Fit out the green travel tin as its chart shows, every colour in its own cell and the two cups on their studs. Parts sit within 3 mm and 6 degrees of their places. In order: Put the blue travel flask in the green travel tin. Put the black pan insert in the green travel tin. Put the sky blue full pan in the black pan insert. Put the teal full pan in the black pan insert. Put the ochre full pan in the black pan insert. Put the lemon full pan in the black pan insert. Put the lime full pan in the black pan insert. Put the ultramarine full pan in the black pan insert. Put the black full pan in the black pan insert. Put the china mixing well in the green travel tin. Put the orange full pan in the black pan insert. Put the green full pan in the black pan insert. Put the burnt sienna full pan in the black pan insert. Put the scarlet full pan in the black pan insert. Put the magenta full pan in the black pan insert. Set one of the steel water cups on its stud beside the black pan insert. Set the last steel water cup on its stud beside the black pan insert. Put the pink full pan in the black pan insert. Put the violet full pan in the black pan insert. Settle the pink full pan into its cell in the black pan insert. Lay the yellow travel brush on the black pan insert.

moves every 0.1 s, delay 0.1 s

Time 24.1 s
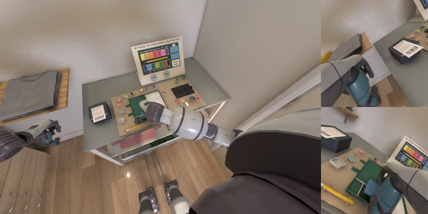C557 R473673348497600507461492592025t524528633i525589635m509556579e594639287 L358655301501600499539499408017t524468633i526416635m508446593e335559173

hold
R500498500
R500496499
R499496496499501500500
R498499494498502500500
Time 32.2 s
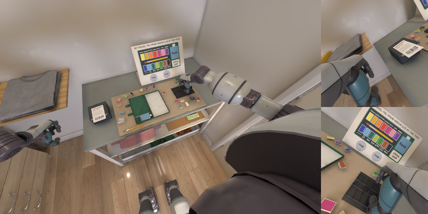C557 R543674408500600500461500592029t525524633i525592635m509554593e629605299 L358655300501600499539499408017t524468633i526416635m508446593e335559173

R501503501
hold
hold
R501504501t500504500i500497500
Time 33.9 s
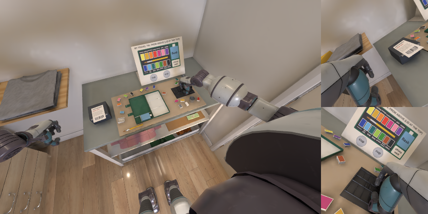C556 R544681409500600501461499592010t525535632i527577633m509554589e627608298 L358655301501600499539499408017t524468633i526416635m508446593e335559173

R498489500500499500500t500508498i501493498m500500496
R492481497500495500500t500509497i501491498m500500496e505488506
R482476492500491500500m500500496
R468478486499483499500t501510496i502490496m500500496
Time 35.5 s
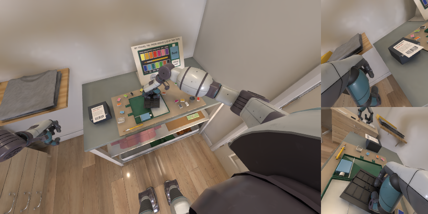C556 R478670380506600500400506497009t524537634i526576635m509555579e595610324 L358655301501600499539499408017t524468633i526416635m508446593e335559173

R454506480498477500500
R469510487498484499500
R484511493499492499500
R495507498499497500500
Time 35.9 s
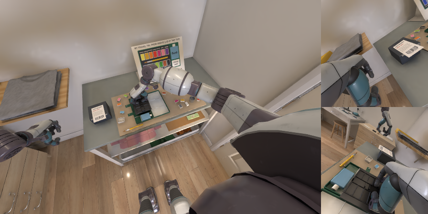C556 R460672372506600499406505466009t524537633i526576635m509555579e575613330 L358655301501600499539499408017t524468633i526416635m508446593e335559173

R499503499
hold
hold
hold
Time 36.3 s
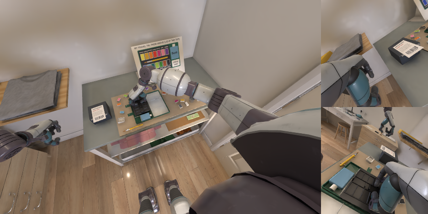C556 R458675371507600498408506462009t524537634i526576635m509555579e572613330 L358655301501600499539499408017t524468633i526416635m508446593e335559173

R500501500497501498500
R500502500494502496500e492496505
R500503500495502497500
R500503501
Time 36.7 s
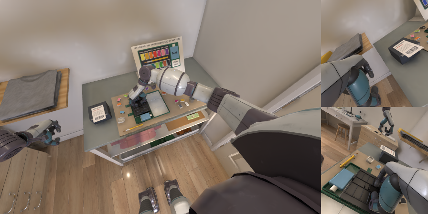C556 R458675370509599494407506463009t524537634i527576635m509555579e571613331 L358655301501600499539499408017t524468633i526416635m508446593e335559173

R498502501
R496500501
R497503501501500502500
R500507500501500504500
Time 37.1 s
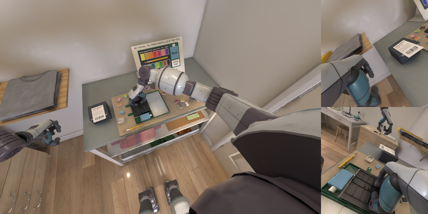C556 R457676371510599492407507464009t524536634i527576635m509555579e569612331 L358655301501600499539499408017t524468633i526416635m508446593e335559173

R502508500501500505500
R502506500501500504500
R501504500
R500503500501500501500
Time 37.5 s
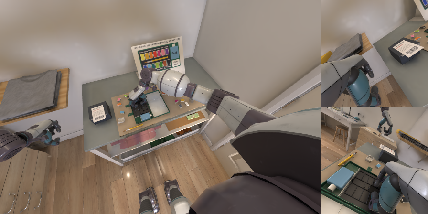C556 R457679371505600493407502464009t524537633i526576635m509555579e571615329 L358655301501600499539499408017t524468633i526416635m508446593e335559173

hold
hold
hold
Rt501508497i501492496m500501499
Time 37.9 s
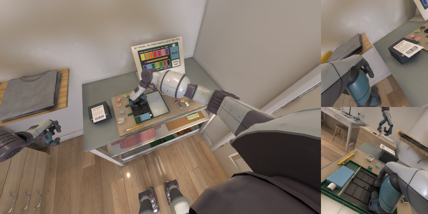C556 R457680371504600494407501464009t524537633i526576635m509555579e572615328 L358655301501600499539499408017t524468633i526416635m508446593e335559173

Rt500503499i500497499m500500499
Rt500499500i500501500m500499500
Rm500499501
Rt500498500i500502500
Rt500498500i500503500m500500502
Rt500497500i499505500m500499507
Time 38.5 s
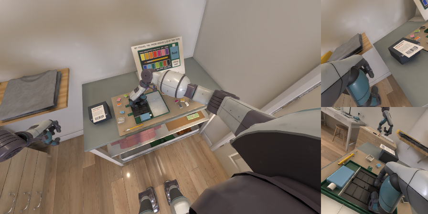C556 R457680371504600494407501464011t524535634i526578635m509555580e572615329 L358655301501600499539499408017t524468633i526416635m508446593e335559173

Rt500499500m500500507
R500499500m500500508
R501495500m500500507
R501490501500501500500
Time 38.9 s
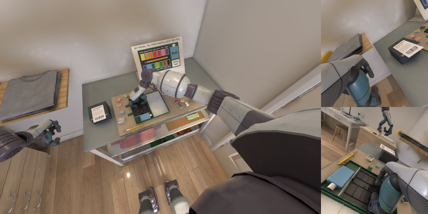C556 R457680371504600494407501464014t524534634i526582635m509554587e572615329 L358655301501600499539499408017t524468633i526416635m508446593e335559173

R505487503500507500500m500500503
R511487506500514499500
R518490510500521499500
R522492513500527499500m500500501
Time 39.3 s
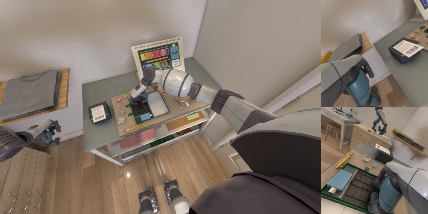C556 R460674372504600494403502477014t524534634i526582635m509554592e576614328 L358655301501600499539499408017t524468633i526416635m508446593e335559173

R525496515500531499500
R527497516501534499500
R528499516501536499500
R528500516502536499500
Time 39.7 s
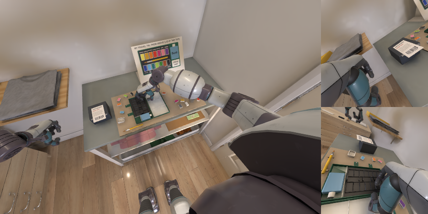C557 R471672379502600492403504523014t524534634i526582635m509554593e590614323 L358655301501600499539499408017t524468633i526416635m508446593e335559173

R528500516502536499500
R528500516502536499500
R528501516502536498500
R528501516503536498500
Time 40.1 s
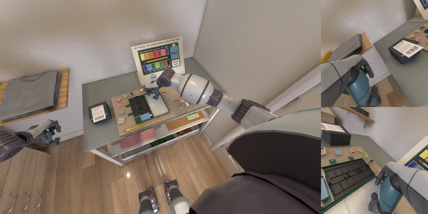C556 R482672386499600493427504568014t524534634i526582635m509554593e600617315 L358655301501600499539499408017t524468633i526416635m508446593e335559173

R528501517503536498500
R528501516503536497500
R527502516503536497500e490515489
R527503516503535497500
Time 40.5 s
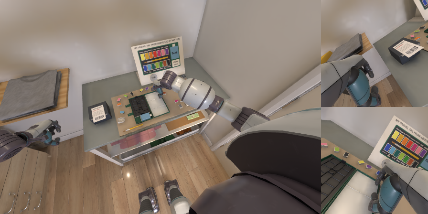C556 R494672393498600496471503596014t524534634i526582635m509554593e600623308 L358655301501600499539499408017t524468633i526416635m508446593e335559173

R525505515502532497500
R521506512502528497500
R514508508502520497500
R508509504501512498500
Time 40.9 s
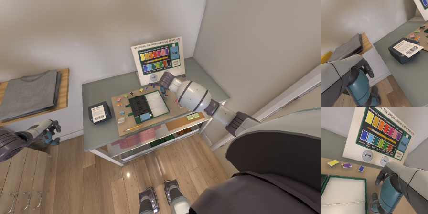C556 R504674399499600500514501599014t524534634i526582635m509554593e595628304 L358655301501600499539499408017t524468633i526416635m508446593e335559173

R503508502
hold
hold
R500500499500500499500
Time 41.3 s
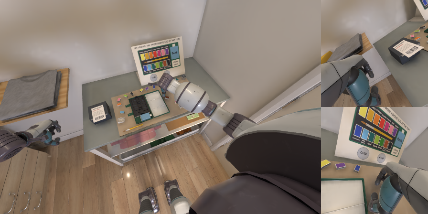C556 R506676400500600500520500598014t524534634i526582635m509554593e592630303 L358655301501600499539499408017t524468633i526416635m508446593e335559173

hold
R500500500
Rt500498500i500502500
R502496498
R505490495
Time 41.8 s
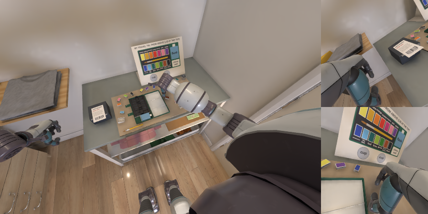C556 R506676399501600500520500598014t524534634i526582635m509554593e592630303 L358655301501600499539499408017t524468633i526416635m508446593e335559173

R512483489
R518480483e524492494
R520480481e526491493
R519481484e522491493
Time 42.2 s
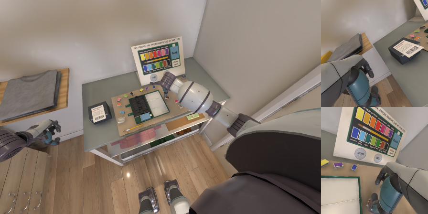C557 R510670395501600500520500598017t524532634i526584635m509554593e598629302 L358655301501600499539499408017t524468633i526416635m508446593e335559173

R513486488e515494495
R507492493
R504498497
R502497500
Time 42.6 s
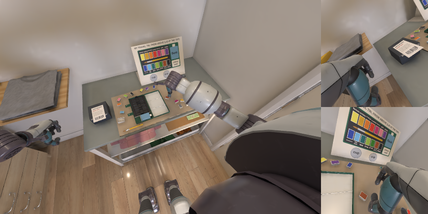C556 R516664390500600500520500598017t524532634i526584635m509554593e605626299 L358656301501600499539499408017t524468633i526416635m508446593e335559173

hold
hold
hold
R491501496500495500500
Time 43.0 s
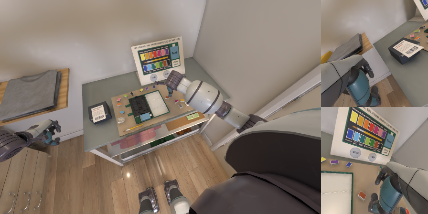C556 R516663390501600500520500598017t524532634i526584635m509554593e606626299 L358655301501600499539499408017t524468633i526416635m508446593e335559173

R480503492500489500500
R465505487501481500500
R453505483501474501500e494499507
R445506479500470501500e492498510
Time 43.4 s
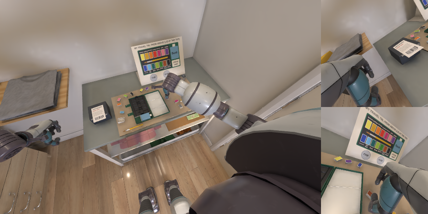C556 R506665386501600501501499600017t524532634i526584635m509554593e604626300 L358655301501600499539499408017t524468633i526416635m508446593e335559173

R444507478500468501500e489497512
R443507478500467501500e486498513
R443507478500467502500e484498515
R442506478499467502500e480497518
